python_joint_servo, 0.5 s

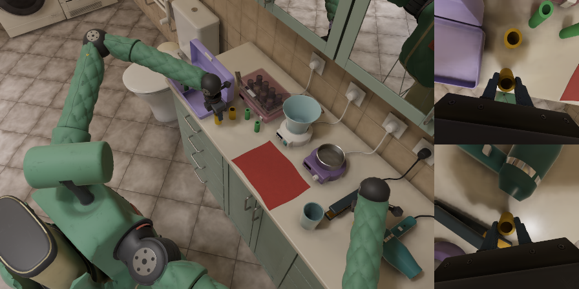R joints 114 84 -104 104 -93 97 -98, 658 -666 895, 7 -12 -99, -88 -47 -1, 33. L joints 114 35 -106 113 99 -76 58, 706 45 892, 14 -3 -99, -30 -95 -1, 32. Torso joints 448. Base. Camera 13 -596 1990, 42 40 -81, 65 -76 -3
right.servo_j([1.994, 1.461, -1.818, 1.821, -1.630, 1.696, -1.715])
right.gripper.move(0.033)
left.servo_j([1.986, 0.608, -1.856, 1.977, 1.733, -1.331, 1.012])
left.gripper.move(0.032)
torso.move(0.448)
base.move(0.000, 0.000, 0.000)

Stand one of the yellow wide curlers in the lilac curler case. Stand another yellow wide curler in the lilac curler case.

right.servo_j([2.123, 1.374, -1.809, 1.851, -1.533, 1.801, -1.744])
right.gripper.move(0.022)
left.servo_j([2.026, 0.758, -1.857, 1.894, 1.779, -1.403, 0.782])
left.gripper.move(0.022)
